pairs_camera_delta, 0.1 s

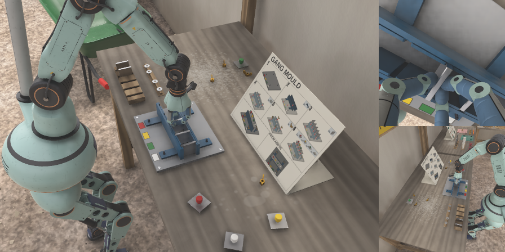R -43 -17 1440, -3 67 74, 37 69 -62, 3, tips 0 -15 146, 4 4 145, -7 4 144. Base. Camera 1076, 0 -71 -70

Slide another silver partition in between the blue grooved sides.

position x=-1 y=+6 z=+6 rotation rx=+0.0 ry=+0.0 rz=-0.1 grip=-3 thumb thumb_x=+0 thumb_y=+14 thumb_z=-8 index index_x=-15 index_y=-11 index_z=-12 middle middle_x=+15 middle_y=-9 middle_z=-10 | base forward=+0 left=+0 turn_left=+0.0
